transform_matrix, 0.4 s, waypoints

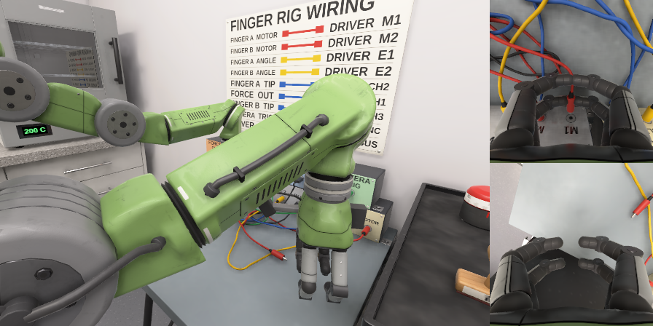R 382 -295 80, 0 0 -100, 85 53 0, 20, tips 18 -18 130, 18 18 131, -18 18 131, -18 -18 131. L 619 104 20, 0 0 -100, 1 100 0, 0, tips 18 6 129, 18 -4 129, -18 -11 129, -18 11 129. Base. Camera 86 -402 370, 73 61 -32, 65 -76 1
right matrix: -0.534 0.845 0.001 0.382 0.845 0.534 0.004 -0.295 0.003 0.003 -1.000 0.080; gripper: 0.020; thumb: 0.018 -0.018 0.130; index: 0.018 0.018 0.131; middle: -0.018 0.018 0.131; ring: -0.018 -0.018 0.131
left matrix: -1.000 0.010 0.002 0.619 0.010 1.000 0.002 0.104 -0.002 0.002 -1.000 0.020; gripper: 0.000; thumb: 0.018 0.006 0.129; index: 0.018 -0.004 0.129; middle: -0.018 -0.011 0.129; ring: -0.018 0.011 0.129
base: 0.000 0.000 0.000

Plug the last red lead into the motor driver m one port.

right matrix: -0.534 0.845 0.001 0.382 0.845 0.534 0.004 -0.294 0.003 0.003 -1.000 0.080
left matrix: -1.000 0.009 0.001 0.622 0.009 1.000 0.002 0.104 -0.001 0.002 -1.000 0.021; thumb: 0.018 -0.010 0.117; index: 0.018 0.021 0.109; middle: -0.018 0.013 0.111; ring: -0.018 -0.014 0.112
